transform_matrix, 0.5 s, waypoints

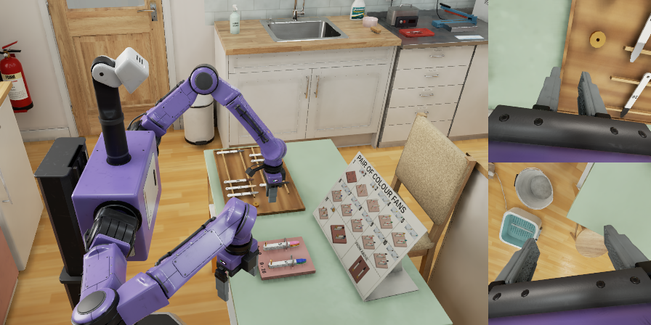R 383 -317 1052, 0 0 -100, 68 74 0, 94. L 516 237 879, 0 0 -100, -15 99 0, 28. Base. Camera 372 -1056 1910, 3 83 -56, 100 -3 1
right matrix: -0.735 0.678 0.004 0.383 0.678 0.735 0.002 -0.317 -0.001 0.004 -1.000 1.052; gripper: 0.094
left matrix: -0.988 -0.152 0.000 0.516 -0.152 0.988 -0.004 0.237 0.001 -0.004 -1.000 0.879; gripper: 0.028
base: 0.000 0.000 0.000

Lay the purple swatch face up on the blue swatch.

right matrix: -0.735 0.678 0.003 0.383 0.678 0.735 0.000 -0.317 -0.002 0.003 -1.000 1.052
left matrix: -0.988 -0.153 -0.001 0.507 -0.153 0.988 0.001 0.449 0.001 0.001 -1.000 0.875
